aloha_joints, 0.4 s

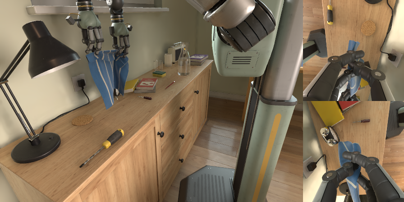R joints 131 8 -122 82 -70 43 -3, 574 -53 507, 0 1 -100, -96 28 0, 0, tips 0 3 141, 23 -13 140, 0 16 150, -23 -12 140. L joints 137 4 -140 71 -66 58 -48, 620 122 556, 0 1 -100, 96 -27 0, 0, tips 0 -3 140, 23 13 140, 0 -16 149, -23 8 141. Torso joints 692. Base. Camera 192 799 667, 24 -87 -43, -97 -24 -6
[2.388, 0.069, -2.442, 1.232, -1.144, 1.011, -0.840, 0.00, 0.000, -0.003, 0.140, 0.023, 0.013, 0.140, 0.000, -0.016, 0.149, -0.023, 0.008, 0.141, 2.280, 0.137, -2.137, 1.433, -1.222, 0.750, -0.060, 0.00, 0.000, 0.003, 0.141, 0.023, -0.013, 0.140, 0.000, 0.016, 0.150, -0.023, -0.012, 0.140, 0.692, 0.000, 0.000, 0.000]

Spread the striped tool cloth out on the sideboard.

[2.388, 0.069, -2.444, 1.232, -1.144, 1.012, -0.842, 0.00, 0.000, -0.017, 0.130, 0.023, 0.013, 0.140, 0.000, 0.008, 0.140, -0.023, 0.008, 0.140, 2.280, 0.138, -2.137, 1.434, -1.222, 0.749, -0.059, 0.00, 0.000, 0.019, 0.130, 0.023, -0.013, 0.139, 0.000, -0.008, 0.140, -0.023, -0.013, 0.140, 0.692, 0.000, 0.000, 0.001]
